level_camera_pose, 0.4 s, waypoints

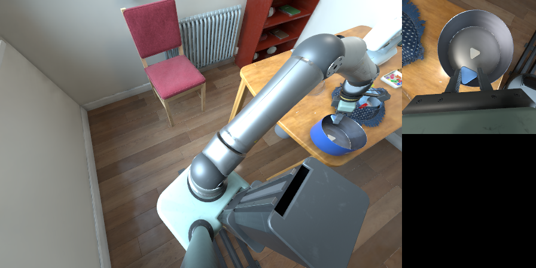R 638 553 389, 30 94 -18, -52 0 -85, 35. Base. Camera 1396, 0 88 48, 100 0 0
R660638347530594482448500415035 B500500500

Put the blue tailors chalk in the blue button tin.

R676652333531593480445500416025
